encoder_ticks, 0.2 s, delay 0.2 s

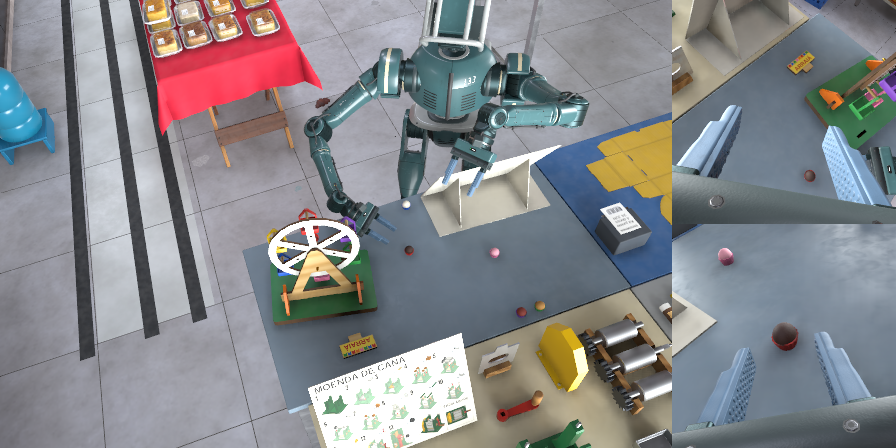R joints 49 50 -64 81 -47 46 -81, 542 -156 71, 26 88 -41, 96 -29 0, 50. L joints 112 27 -82 82 -97 69 32, 608 51 424, 65 -34 -68, -46 -89 0, 68. Torso joints 335. Base. Camera 1666 19 1631, -58 -18 -79, -19 98 -9
2611,2615,1319,2964,1514,2573,1124,50,3321,2359,1110,2984,947,2829,2416,68,335,0,0,2048

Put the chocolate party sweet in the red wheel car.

2611,2606,1313,2963,1506,2575,1122,50,3321,2360,1110,2984,948,2829,2416,68,336,0,0,2048
